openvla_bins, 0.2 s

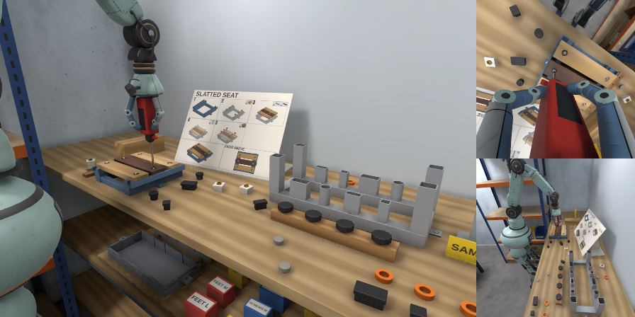R -264 -99 862, -2 94 34, -78 -23 58, 39, tips 0 -24 143, 26 13 145, -24 16 145. Base. Camera 354, -2 -95 -30

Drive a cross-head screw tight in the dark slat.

128 126 127 128 128 128 44 128 128 128 128 128 128 128 128 128 128 128 128
